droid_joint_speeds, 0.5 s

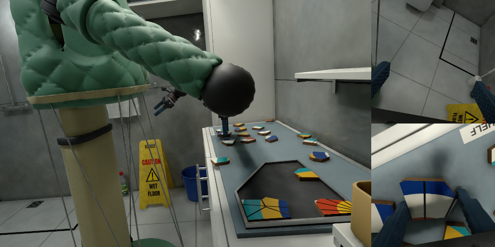R joints 57 18 -93 114 -125 91 100, 493 126 45, 0 0 -100, 6 100 0, 64. L joints 8 97 -73 141 91 -77 64, 64 433 122, -82 -14 -55, -29 94 20, 110. Torso joints 858. Camera 515 -878 305, -20 96 -20, 98 18 -11

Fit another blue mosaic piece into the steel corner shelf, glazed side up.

[0.11, 0.43, 0.06, 0.23, 0.12, -0.07, -0.26, 0.51, 0.00, 0.00, 0.00, 0.00, 0.00, 0.00, 0.00, 0.00, -0.002]
